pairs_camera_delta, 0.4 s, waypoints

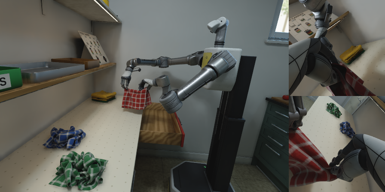R -160 -73 1398, -13 96 24, -31 19 -93, 0, tips 17 43 134, 26 54 136, 3 51 135, -11 50 131. L -14 -50 1353, -50 70 51, 63 70 -35, 0, tips 16 -38 135, 23 -50 127, 5 -48 123, -11 -60 131. Base. Camera 1313, 7 -96 -26

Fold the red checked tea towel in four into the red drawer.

R: position x=+0 y=-2 z=+2 rotation rx=+0.0 ry=-0.1 rz=+0.3 thumb thumb_x=+5 thumb_y=+36 thumb_z=-19 index index_x=-7 index_y=-23 index_z=-11 middle middle_x=+3 middle_y=-10 middle_z=-6 ring ring_x=+0 ring_y=+3 ring_z=+1 | L: position x=+4 y=-1 z=+0 rotation rx=+0.0 ry=-0.1 rz=-0.1 thumb thumb_x=+3 thumb_y=-17 thumb_z=-5 index index_x=-1 index_y=+11 index_z=-8 middle middle_x=+0 middle_y=+11 middle_z=-9 ring ring_x=+0 ring_y=+0 ring_z=+0 | base forward=-22 left=+19 turn_left=-10.8
